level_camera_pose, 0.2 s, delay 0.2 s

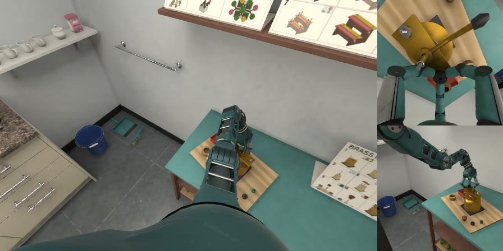R 250 749 443, 0 100 1, -91 0 42, 24, tips 0 -20 135, 18 10 135, -17 10 135. Base. Camera 918, 0 78 62, 100 0 0
R562687361500600501409500542024t500500500i500500500m500500500 B500500500

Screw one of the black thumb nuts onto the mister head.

R562687361500600500401500484028t500497499i501501499m498501499
